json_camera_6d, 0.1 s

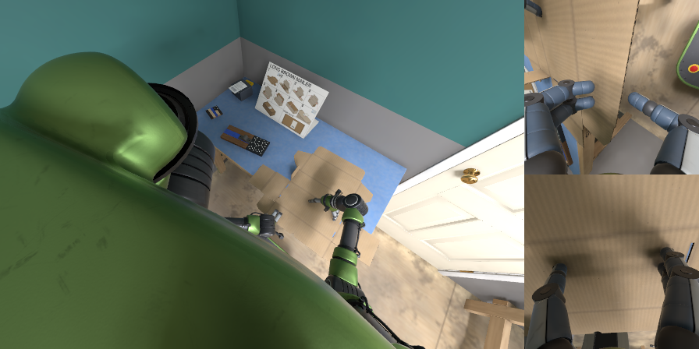R 321 183 925, 0 43 90, 80 54 -26, 126, tips 0 -75 146, 12 74 147, -12 74 146. L 69 233 919, 38 -13 92, -46 84 31, 42, tips 0 30 130, 12 -29 131, -12 -29 131. Base. Camera 1779, 0 -44 -90
{"right": {"position": [0.321, 0.183, 0.925], "rotation": [0.602, -0.721, 0.343, 0.798, 0.542, -0.263], "gripper": 0.126, "thumb": [0.000, -0.075, 0.146], "index": [0.012, 0.074, 0.147], "middle": [-0.012, 0.074, 0.146]}, "left": {"position": [0.069, 0.233, 0.919], "rotation": [0.805, 0.533, -0.261, -0.455, 0.836, 0.305], "gripper": 0.042, "thumb": [0.000, 0.030, 0.130], "index": [0.012, -0.029, 0.131], "middle": [-0.012, -0.029, 0.131]}, "base": [0.000, 0.000, 0.000]}

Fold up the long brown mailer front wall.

{"right": {"position": [0.320, 0.189, 0.933], "rotation": [0.603, -0.718, 0.349, 0.798, 0.543, -0.263], "gripper": 0.117, "thumb": [0.000, -0.070, 0.148], "index": [0.012, 0.065, 0.149], "middle": [-0.012, 0.066, 0.150]}, "left": {"position": [0.082, 0.218, 0.922], "rotation": [0.797, 0.543, -0.265, -0.461, 0.830, 0.313], "gripper": 0.042, "thumb": [0.000, 0.031, 0.130], "index": [0.012, -0.030, 0.131], "middle": [-0.012, -0.029, 0.131]}, "base": [0.000, 0.000, 0.000]}
